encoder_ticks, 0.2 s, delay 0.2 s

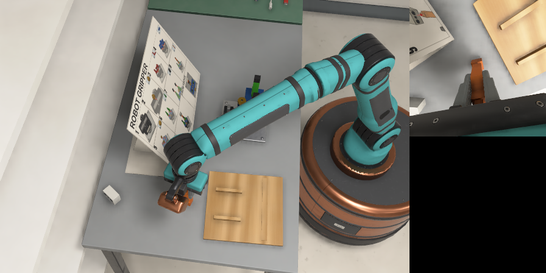R joints -10 22 77 0 80 -37, 870 140 898, 0 0 -100, -73 68 0, 20. Camera 1012 660 2082, -18 -49 -85, -95 32 2
1937,2303,2925,2049,2961,1625,20

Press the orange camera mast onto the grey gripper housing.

1962,2254,2933,2049,3002,1726,0
